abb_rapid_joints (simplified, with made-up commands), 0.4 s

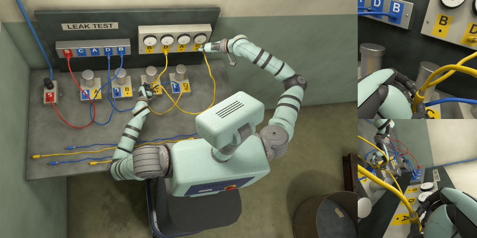R joints 74 58 -61 94 111 -44 -38, 568 -91 300, 52 17 -84, 3 98 22, 0, tips 12 27 90, 15 49 93, 4 29 65. L joints 7 25 -21 108 16 -43 105, 503 149 91, 48 -73 -48, -84 -55 0, 0, tips 15 -28 90, 16 -49 92, 5 -29 67. Torso joints 336. Base. Camera -224 306 1340, 39 -19 -90, -16 -98 14
T_ROB_R: MoveAbsJ [74.3,57.9,-60.7,94.4,110.7,-43.9,-38.2], v10, fine, tool0;
T_ROB_R: g_MoveTo 0.0;
T_ROB_R: Set_thumb [12.0,26.8,90.3];
T_ROB_R: Set_index [15.4,49.1,92.9];
T_ROB_R: Set_middle [4.5,28.9,65.4];
T_ROB_L: MoveAbsJ [7.3,25.2,-21.2,108.3,16.5,-42.8,104.6], v10, fine, tool0;
T_ROB_L: g_MoveTo 0.0;
T_ROB_L: Set_thumb [14.7,-27.7,89.7];
T_ROB_L: Set_index [15.8,-48.9,91.5];
T_ROB_L: Set_middle [4.6,-28.9,67.0];
Set_torso [336.3];
Set_base [0.0,0.0,0.0];

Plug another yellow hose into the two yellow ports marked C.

T_ROB_R: MoveAbsJ [67.6,52.2,-60.6,88.4,107.8,-40.1,-46.2], v200, fine, tool0;
T_ROB_R: Set_thumb [17.0,48.1,77.1];
T_ROB_R: Set_index [20.2,28.3,76.5];
T_ROB_R: Set_middle [4.4,28.9,65.5];
T_ROB_L: MoveAbsJ [9.5,25.2,-21.2,105.5,17.4,-42.1,104.1], v40, fine, tool0;
T_ROB_L: Set_thumb [16.8,-41.7,82.6];
T_ROB_L: Set_index [18.2,-34.0,82.2];
T_ROB_L: Set_middle [4.7,-29.0,67.1];
Set_base [0.1,0.0,0.0];
